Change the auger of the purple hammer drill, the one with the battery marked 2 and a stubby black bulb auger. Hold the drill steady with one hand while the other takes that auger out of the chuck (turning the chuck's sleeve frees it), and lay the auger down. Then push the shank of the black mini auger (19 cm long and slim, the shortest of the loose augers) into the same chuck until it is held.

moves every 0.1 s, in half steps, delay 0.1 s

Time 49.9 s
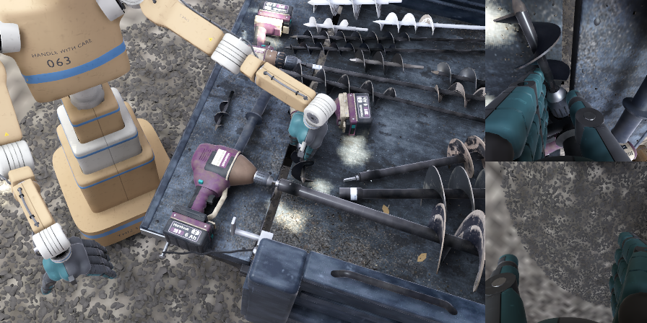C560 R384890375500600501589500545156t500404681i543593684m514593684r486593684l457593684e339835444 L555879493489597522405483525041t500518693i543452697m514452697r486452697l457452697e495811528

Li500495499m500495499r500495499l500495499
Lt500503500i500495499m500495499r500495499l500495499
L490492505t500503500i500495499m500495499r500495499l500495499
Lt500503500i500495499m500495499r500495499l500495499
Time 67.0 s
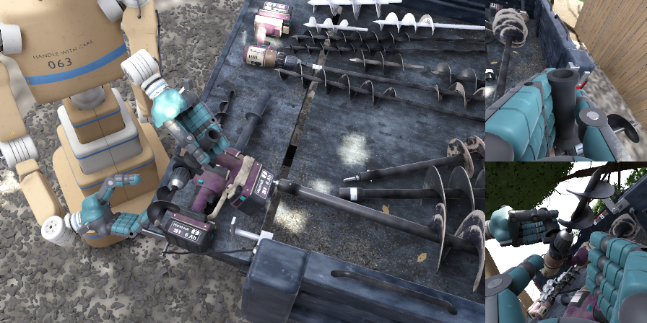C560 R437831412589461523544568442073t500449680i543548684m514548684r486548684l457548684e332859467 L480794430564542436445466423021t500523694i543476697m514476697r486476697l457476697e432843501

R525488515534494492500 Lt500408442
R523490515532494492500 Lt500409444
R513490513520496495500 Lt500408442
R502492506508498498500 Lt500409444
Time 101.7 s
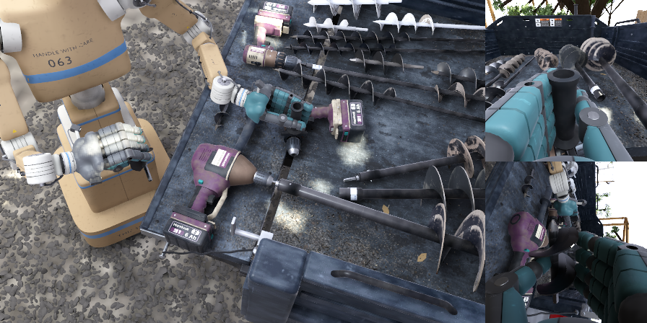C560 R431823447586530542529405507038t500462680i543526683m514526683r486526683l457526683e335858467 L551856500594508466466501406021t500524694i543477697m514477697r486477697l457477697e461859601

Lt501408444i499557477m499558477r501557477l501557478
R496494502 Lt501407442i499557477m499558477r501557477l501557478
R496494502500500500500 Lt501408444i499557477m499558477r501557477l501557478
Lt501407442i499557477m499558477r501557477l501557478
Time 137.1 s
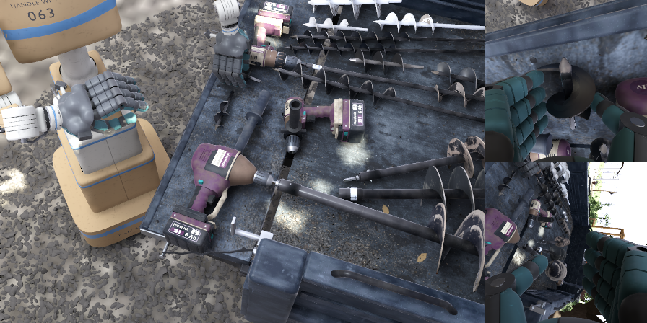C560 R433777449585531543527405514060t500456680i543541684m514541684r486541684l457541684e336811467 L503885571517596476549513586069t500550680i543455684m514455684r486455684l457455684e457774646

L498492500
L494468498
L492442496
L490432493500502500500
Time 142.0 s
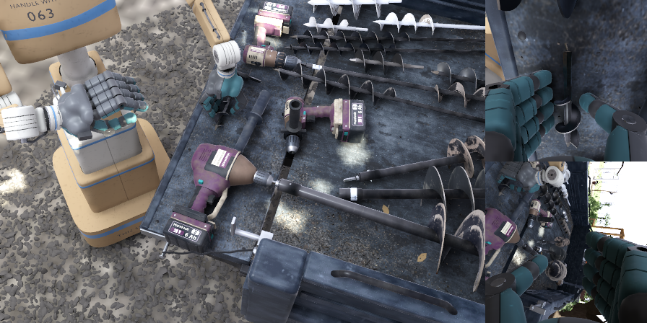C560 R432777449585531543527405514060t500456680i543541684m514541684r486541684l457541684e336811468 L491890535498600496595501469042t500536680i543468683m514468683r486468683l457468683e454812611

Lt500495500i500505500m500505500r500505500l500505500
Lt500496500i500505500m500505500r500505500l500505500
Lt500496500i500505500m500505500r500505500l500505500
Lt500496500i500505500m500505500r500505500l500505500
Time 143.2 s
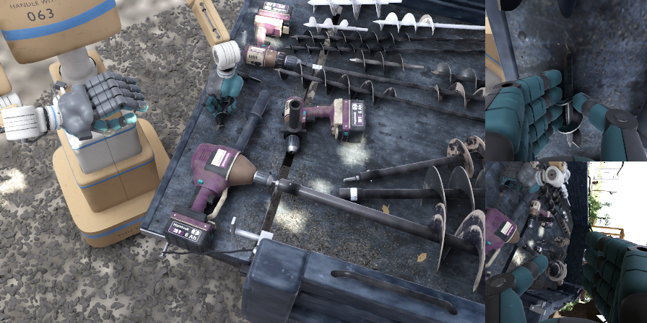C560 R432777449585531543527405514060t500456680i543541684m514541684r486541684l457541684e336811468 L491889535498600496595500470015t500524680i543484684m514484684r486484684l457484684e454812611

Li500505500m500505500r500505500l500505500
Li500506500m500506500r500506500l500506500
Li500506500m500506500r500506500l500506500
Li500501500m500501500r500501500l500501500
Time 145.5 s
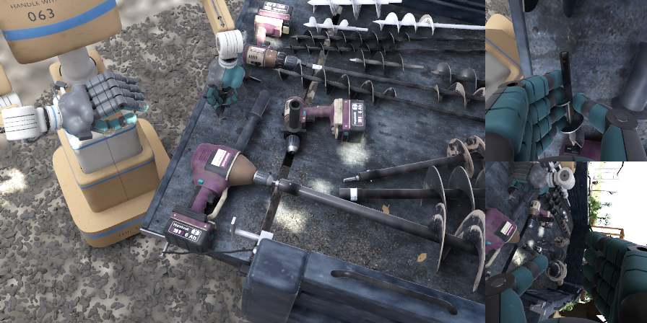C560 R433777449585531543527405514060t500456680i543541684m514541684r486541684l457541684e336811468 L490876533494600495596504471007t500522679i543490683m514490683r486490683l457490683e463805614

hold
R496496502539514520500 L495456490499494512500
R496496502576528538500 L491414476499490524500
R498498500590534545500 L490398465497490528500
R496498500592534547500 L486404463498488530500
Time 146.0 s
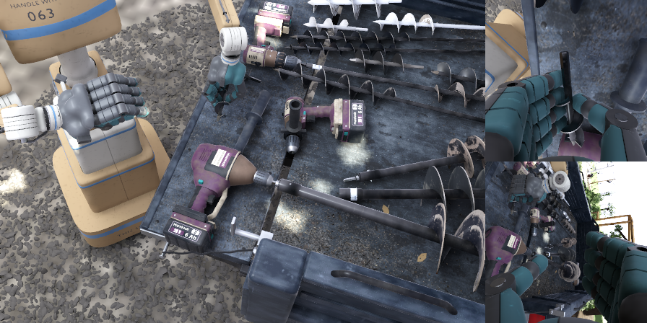C560 R432777449585531543544414476060t500456680i543541684m514541684r486541684l457541684e336811468 L489864530483598493596515476007t500522679i543490683m514490683r486490683l457490683e475796612

R496496502592534547500 L482406459498488530500
R494496502590534545500 L478408453499490528500
R496496502590534545500 L477412451499490526500
R496498502590534545500 L475416447497490526500
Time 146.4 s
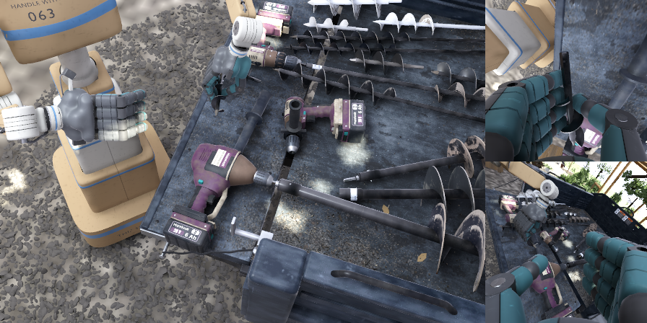C560 R433777449585531543553461424060t500456680i543541684m514541684r486541684l457541684e336811467 L486847521466593491593532483007t500522679i543490683m514490683r486490683l457490683e484789607

R496498502590534545500 L471420444497490526500
R496496502590534545500 L469424442499490526500
R496496502592534545500 L465428440499490526500
R496496502592534547500 L463430438497490526500
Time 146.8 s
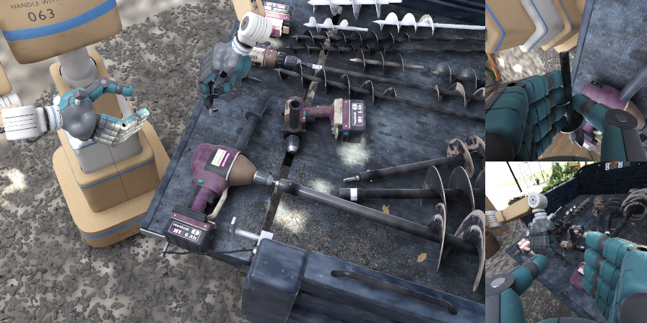C560 R432777449585531543527545415060t500456680i543541684m514541684r486541684l457541684e336811468 L479828507447584486585552490007t500522679i543490683m514490683r486490683l457490683e490787594

R496496502590534547500 L461432436497490524500
R496498500584532542500 L459436434499490524500
R491504483559524523500 L457440434499490524500
R486512465530514506500 L456442432497490522500
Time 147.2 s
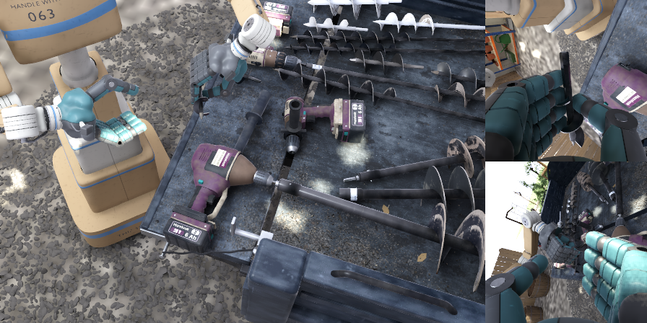C560 R432777448585531543488590459060t500456680i543541684m514541684r486541684l457541684e335811467 L471815493434572480574567496007t500522679i543490683m514490683r486490683l457490683e491791580

R482514457516510497500 L452444431497492522500
R482514459512512495500 L450446429497492522500
R484514461512512495500 L450450431499490522500
R486514461512510495500 L448452431499490522500
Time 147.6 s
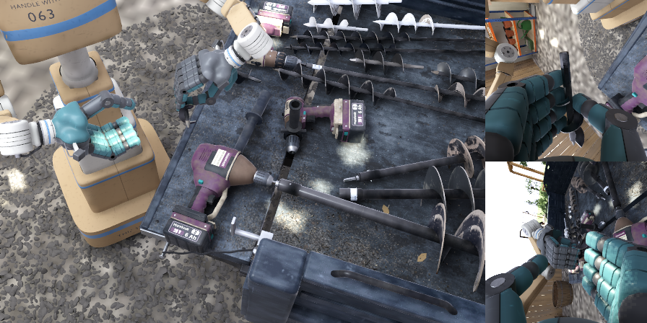C560 R430780440588525540486595472060t500456680i543541684m514541684r486541684l457541684e328812466 L462805479425562476564577499007t500522679i543490683m514490683r486490683l457490683e488795568

R486514461512510495500 L446456431497490522500
R484514459514512497500 L444458429497490522500
R482514459514512497500 L442462429497490522500
R482514459514512497500 L440466431497490520500
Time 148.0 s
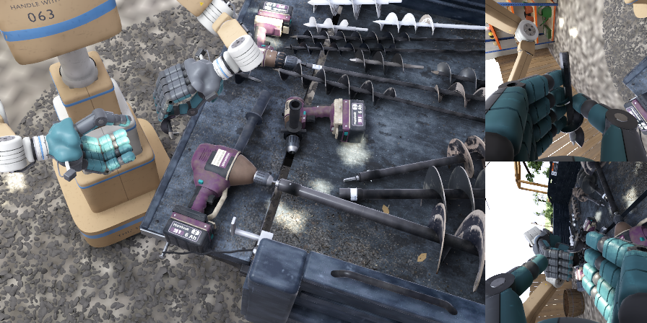C560 R427785430592518534487598485060t500456680i543541684m514541684r486541684l457541684e320812465 L449794461417547469548588503007t500522679i543490683m514490683r486490683l457490683e480801550

R484514461514512497500 L443470439497492518500
R486512463512510497500 L453476449497494516500
R491506480506506496500 L466484464499494512500
R496500496 L477488477498496508500
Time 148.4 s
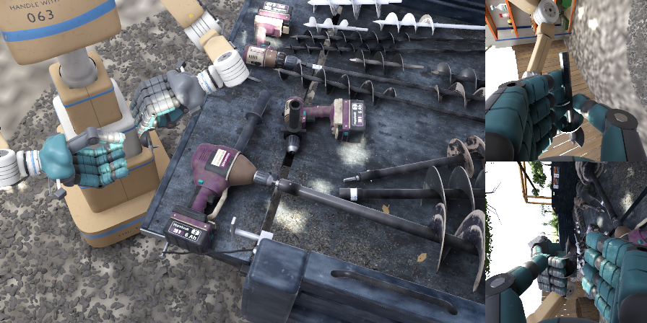C560 R424788421595513529488599495060t500456680i543541684m514541684r486541684l457541684e316812464 L438789447413535464536593505007t500522679i543490683m514490683r486490683l457490683e472805541

R500496504500502500500 L488492491
R500496504 L496494500498498500500
hold
hold
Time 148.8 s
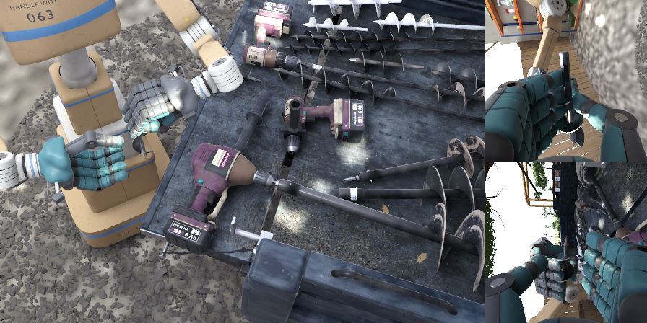C560 R424788421595512528489599496060t500456680i543541684m514541684r486541684l457541684e316813465 L436788445413533463534594505007t500522679i543490683m514490683r486490683l457490683e470805540

hold
hold
L500498504
hold
hold
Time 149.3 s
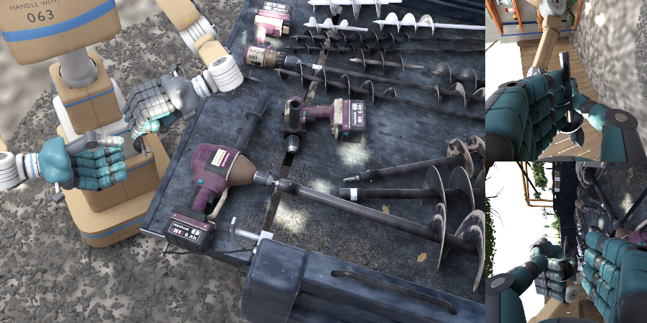C560 R424788420595512528489599496060t500456680i543541684m514541684r486541684l457541684e316813465 L436788445413533462534594505007t500522679i543490683m514490683r486490683l457490683e471805540

hold
hold
R518500509i500499500r500499500
R539502518502498502500t500505500i500497500m500497500r500497500l500497500
R547502520t500502501
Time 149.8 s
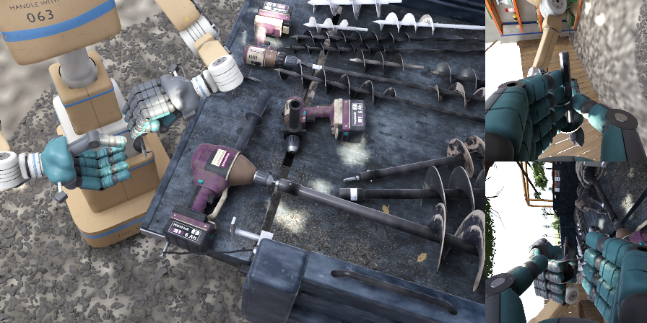C560 R428789422595512528488599496059t500456680i543541684m514541684r486541684l457541684e321813466 L436788445413533462534594505007t500522679i543490683m514490683r486490683l457490683e471805540

R541500516t500504500
R531500512t500511498i500495499m500495499r500495499l500495499
R524500509t500501500i500499500m500499500r500499500l500499500
R518500509
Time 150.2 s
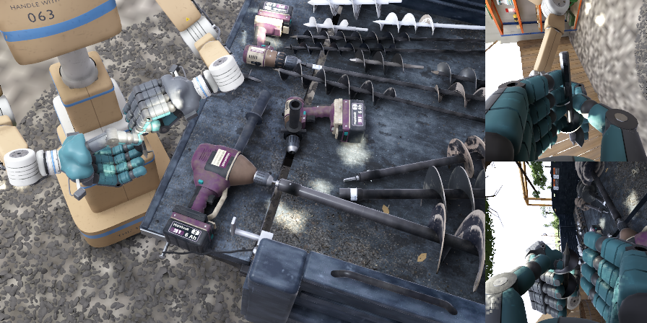C560 R437790425595513529488599496048t500462679i543537683m514537683r486537683l457537683e328813468 L436788445413533462534594504007t500522679i543490683m514490683r486490683l457490683e471805540

R514500507t500496501
hold
L498496502
R496496502
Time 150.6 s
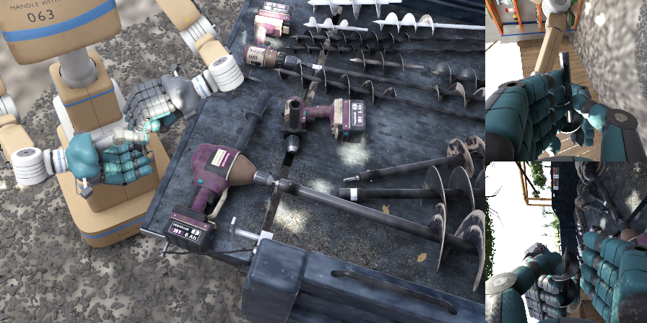C560 R439790425595513529488599496052t500459680i543538684m514538684r486538684l457538684e330813468 L436788445413533462534594505007t500522679i543490683m514490683r486490683l457490683e471805540

hold
Rt500503500i500497500m500497500r500497500l500497500
Rt500505500i500495500m500495500r500495500l500495500
R496498504i500495500m500495500r500495500l500495500
Rt500505500i500495500m500495500r500495500l500495500
Rt500505500i500495500m500495500r500495500l500495500
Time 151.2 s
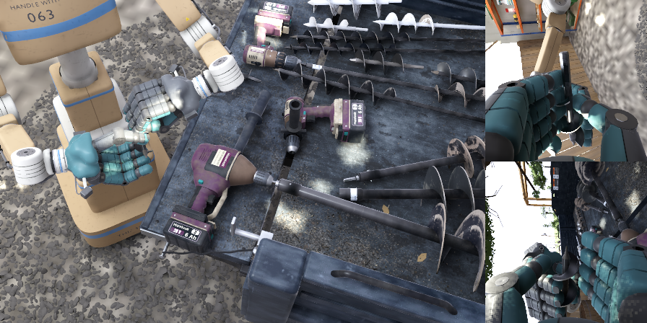C560 R439790426595513529488599496044t500463680i543533684m514533684r486533684l457533684e330813469 L436788445413533462534594505007t500522679i543490683m514490683r486490683l457490683e471805540

Rt500505500i500495500m500495500r500495500l500495500
Rt500505500i500495500m500495500r500495500l500495500
Rt500505500i500495500m500495500r500495500l500495500
Rt500505500i500495500m500495500r500495500l500495500
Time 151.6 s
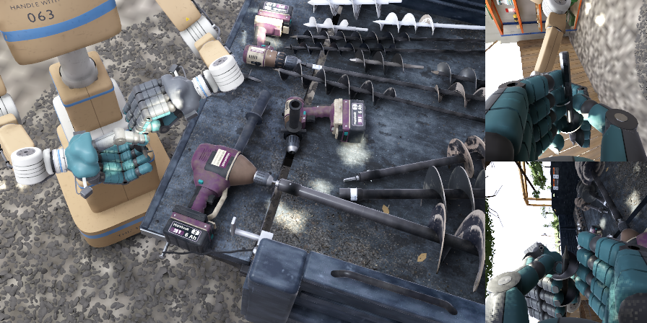C560 R439790426595513529488599496035t500467680i543528684m514528684r486528684l457528684e330813469 L436788445413533462534594505007t500522679i543490683m514490683r486490683l457490683e471805540

Rt500505500i500495500m500495500r500495500l500495500
Rt500505500i500495500m500495500r500495500l500495500
Rt500505500i500495500m500495500r500495500l500495500
Rt500505500i500495500m500495500r500495500l500495500
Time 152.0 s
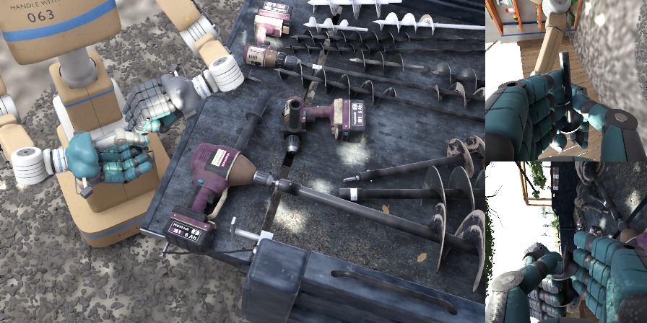C560 R439790426595513529488599496024t500472680i543522684m514522684r486522684l457522684e330813469 L436788445413533462534594504007t500522679i543490683m514490683r486490683l457490683e471805540

Rt500505500i500495500m500495500r500495500l500495500
Rt500505500i500494500m500494500r500494500l500494500
Rt500505500i500494500m500494500r500494500l500494500
Rt500500501i500494499m500494499r500494499l500494499
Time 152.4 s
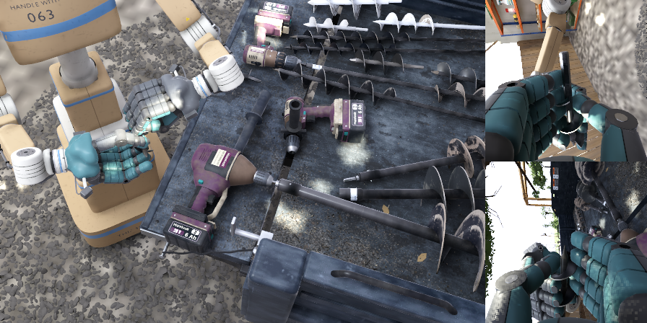C560 R439790426595513529488599496014t500477680i543517684m514517684r486517684l457517684e330813469 L436788445413533462534594504007t500522679i543490683m514490683r486490683l457490683e471805540

Rt500499500i500493499m500493499r500493499l500493499
Ri500493499m500493499r500493499l500493499
Ri500493499m500493499r500493499l500493499
Rt500507497i500497498m500497498r500497498l500497498
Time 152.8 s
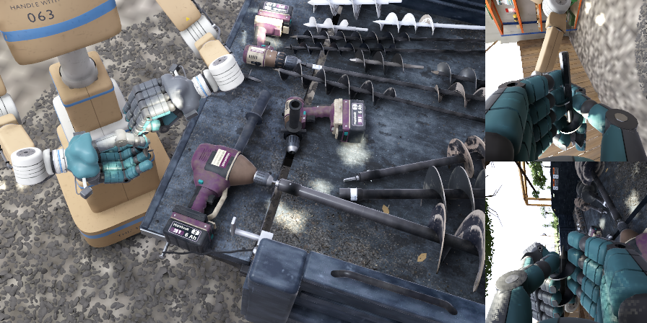C560 R439791426595513529488599496011t500475681i543512685m514512685r486512685l457512685e330813469 L436788445413533462534594504007t500522679i543490683m514490683r486490683l457490683e471805540

Rt500515495i500495497m500495497r500495497l500495497
Rt500521492i500492496m500492496r500492496l500492496 L496500502502500500500
Rt500521492
Rt500519492m500491496r500491496l500491496
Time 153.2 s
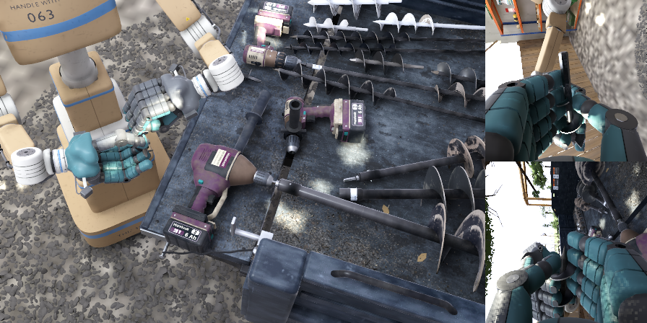C560 R439790426595513529488599495007t500479680i543512684m514512684r486513684l457513684e330813469 L436788445413533462534594505006t500522679i543490683m514490683r486490683l457490683e471805540

hold
R496494502
hold
Lt500486495i500508497m500508497r500508497l500508497
R496494502
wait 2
Lt500490497i500506498m500506498r500506498l500506498
Lt500497499i500502499m500502499r500502499l500502499
Lt500501500i500499500m500499500r500499500l500499500
Lt500501500i500499500m500499500r500499500l500499500
Lt500502500i500498500m500498500r500498500l500498500
Lt500503500i500498500m500498500r500498500l500498500
Lt500507500i500493499m500493499r500493499l500493499
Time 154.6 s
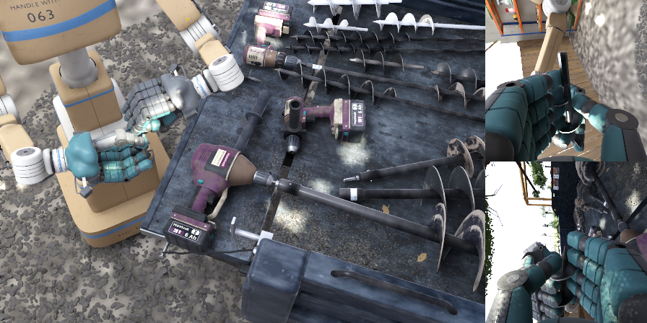C560 R439790426595513529488599495007t500480680i543512684m514512684r486512684l457512684e330813469 L436788445413533462534594505011t500524679i543487683m514487683r486487683l457487683e471805540

Lt500513501i500488499m500488499r500488499l500488499
Lt500518501i500478499m500478499r500478499l500478499
Lt500521501i500481500m500474500r500470499l500470499
Lt500522501i500480501m500477501r500476500l500475500
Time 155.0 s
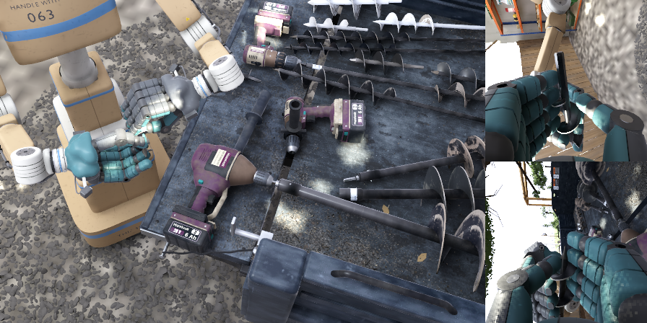C560 R439790426595513529488599496007t500480680i543512684m514512684r486512684l457512684e330813469 L436788445413533462534594505040t500536680i543470683m514470683r486470683l457470683e471805540

Lt500518501i500485501m500485501r500484501l500485501
Lt500510500r500492501
Lt500504499r500497500
Lt500499500r500499500
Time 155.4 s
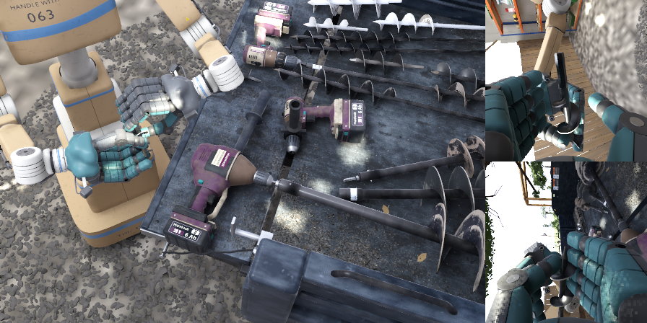C560 R439790426595513529488599496007t500480680i543512684m514512684r486512684l457512684e330813469 L436788445413533462534594505076t500553681i543451684m514451684r486451684l457451684e471805540

Lt500499500
L498496502
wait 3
L498496502
hold
hold
L498496502
L502496504
L510492507
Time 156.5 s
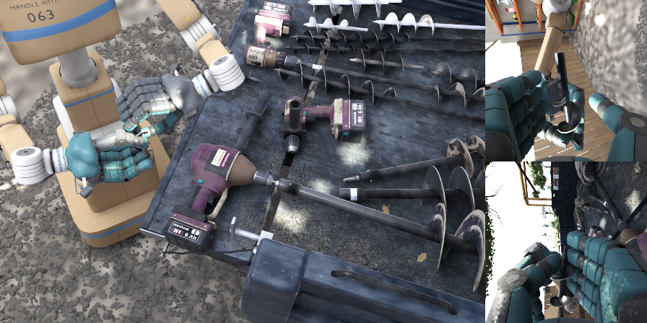C560 R439790426595513529488599496007t500480680i543512684m514512684r486512684l457512684e330813469 L437788445413533462534594505076t500553680i543451684m514451684r486451684l457451684e471805540

L517488511
L525484515
L533484518
L533484516
